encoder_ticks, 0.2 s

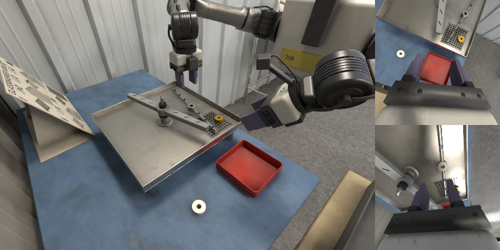R joints 109 42 -104 101 104 -86 -25, 525 -203 203, 0 0 -100, -99 13 0, 40. L joints 112 42 -111 103 124 -39 152, 552 86 232, 18 -68 -71, -97 -26 0, 60. Torso joints 239. Camera 895 267 506, -47 -60 -64, -77 63 -3
3293,2523,863,3202,3232,1068,1762,40,3320,2521,789,3223,3461,1604,3776,60,239

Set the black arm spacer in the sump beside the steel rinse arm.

3282,2474,880,3071,3239,1037,1660,40,3320,2521,789,3223,3461,1604,3776,60,239
